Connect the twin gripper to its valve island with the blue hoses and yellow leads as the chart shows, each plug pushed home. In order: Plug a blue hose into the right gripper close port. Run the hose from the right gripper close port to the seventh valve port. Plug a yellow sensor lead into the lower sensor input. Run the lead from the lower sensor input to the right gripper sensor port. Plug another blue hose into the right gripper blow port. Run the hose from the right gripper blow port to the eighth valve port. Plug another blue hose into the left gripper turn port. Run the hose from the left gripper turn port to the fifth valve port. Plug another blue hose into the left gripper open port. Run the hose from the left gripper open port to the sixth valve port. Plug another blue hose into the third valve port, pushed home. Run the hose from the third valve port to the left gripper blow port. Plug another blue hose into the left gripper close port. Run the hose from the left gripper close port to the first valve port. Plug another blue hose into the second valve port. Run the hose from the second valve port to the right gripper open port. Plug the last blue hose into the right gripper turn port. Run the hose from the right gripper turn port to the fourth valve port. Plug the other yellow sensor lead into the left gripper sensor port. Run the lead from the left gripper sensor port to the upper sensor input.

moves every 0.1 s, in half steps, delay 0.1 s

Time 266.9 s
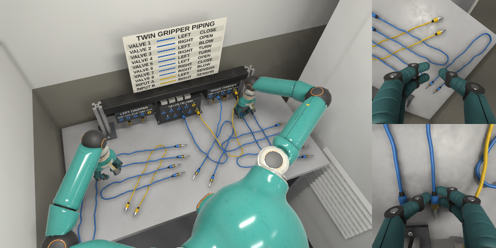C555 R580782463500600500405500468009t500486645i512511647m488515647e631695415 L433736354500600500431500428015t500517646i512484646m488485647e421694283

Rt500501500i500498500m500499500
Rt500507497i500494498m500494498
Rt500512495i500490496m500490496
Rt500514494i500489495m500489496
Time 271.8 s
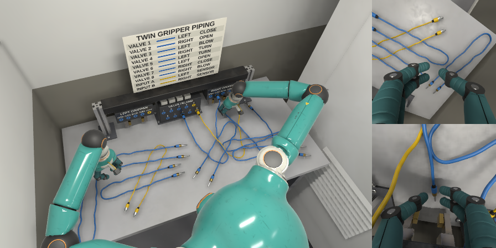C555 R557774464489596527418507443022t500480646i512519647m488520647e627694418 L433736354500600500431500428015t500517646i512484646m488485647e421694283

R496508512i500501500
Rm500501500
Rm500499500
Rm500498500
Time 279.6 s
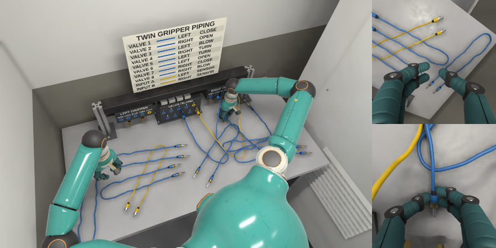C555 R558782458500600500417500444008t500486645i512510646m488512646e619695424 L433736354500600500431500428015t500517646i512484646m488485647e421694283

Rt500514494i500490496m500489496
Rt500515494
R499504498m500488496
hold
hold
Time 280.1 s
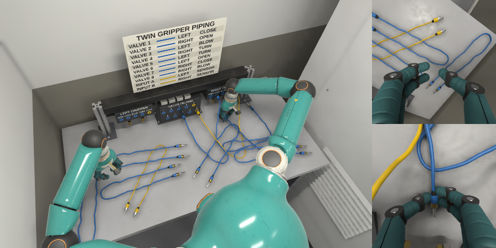C555 R557782458500600500417500444007t500487645i512510646m488512646e619695424 L433736354500600500431500428015t500517646i512484646m488485647e421694283

R505482489
R506456481503500500500
R506426484518504512500
R505408487535510522500
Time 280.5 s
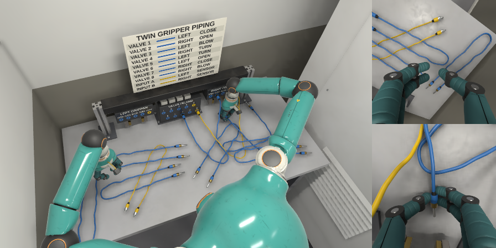C555 R558778456499600501417500443007t500487645i512510647m488512647e621694422 L433736354500600500431500428015t500517646i512484646m488485647e421694283

R505398489543520523500e579498434
R503398493545530522500i500489495m500488495
R498404501542532522500
R495414511537528518500
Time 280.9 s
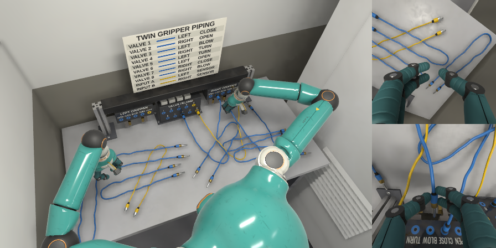C555 R559754455485592536409501459007t500487645i512510647m488512647e639693407 L433736354500600500431500428015t500517646i512484646m488485647e421694283

R491434521524516510500
R491460529507506503500
R494496519489502495500
R497526507477500492500
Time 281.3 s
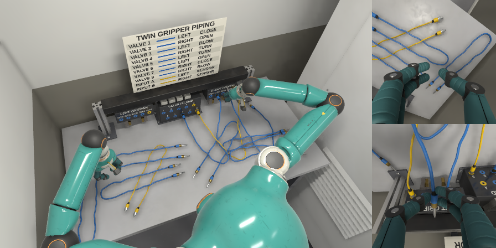C555 R557741459484586549405500469007t500487645i512510647m488512647e638693408 L433736354500600500431500428015t500517646i512484646m488485647e421694283

R500542500465500488500
R502544499455500485500
R500536500452500485500
R498528501455500485500
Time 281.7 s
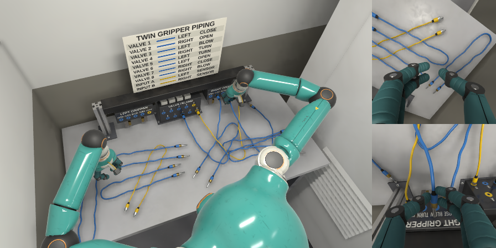C555 R557749459491596528405500469007t500487645i512510647m488512647e632692413 L433736354500600500431500428015t500517646i512484646m488485647e421694283

R498514501471500491500
R500504500
hold
hold
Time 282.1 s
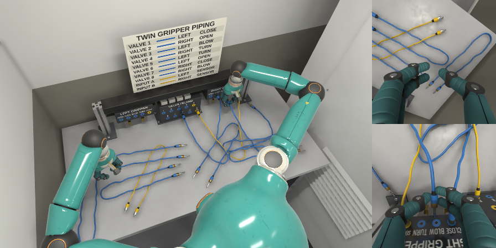C555 R557753459498600506405500469007t500487645i512510647m488512647e625692419 L433736354500600500431500428015t500517646i512484646m488485647e421694283

R499500506497498507500
R499498513496494515500
R499496516496494518500
R498496514496494518500
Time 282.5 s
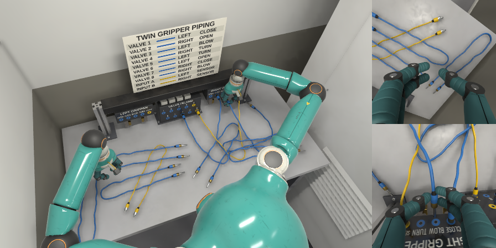C555 R557753460491599504406493466007t500487645i512510647m488512647e627692418 L433736354500600500431500428015t500517646i512484646m488485647e421694283

R498500514496496512500
R495504511
R494504509
R496504508
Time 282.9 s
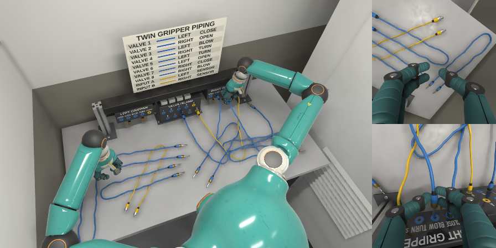C555 R556753463484599502408486464007t500487645i512510647m488512647e627692418 L433736354500600500431500428015t500517646i512484646m488485647e421694283

R497504510
R499502508
hold
hold
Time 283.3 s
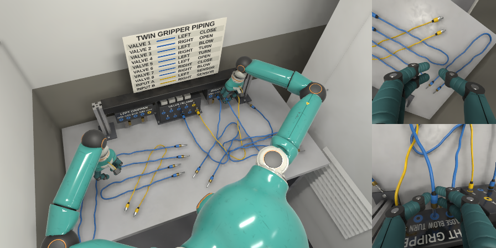C555 R556753464484599502408486464007t500487645i512510647m488512647e626692418 L433736354500600500431500428015t500517646i512484646m488485647e421694283

hold
R498500504
R497500510
R494500512
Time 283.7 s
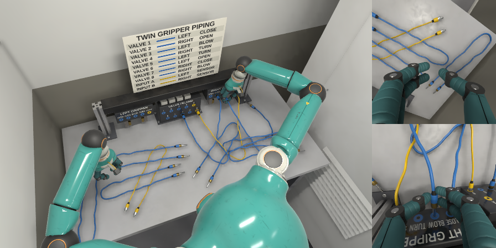C555 R555753465484599502408486464007t500487645i512510647m488512647e625692419 L433736354500600500431500428015t500517646i512484646m488485647e421694283

R495500511
R496500512
R495500513500500500500
R495500511
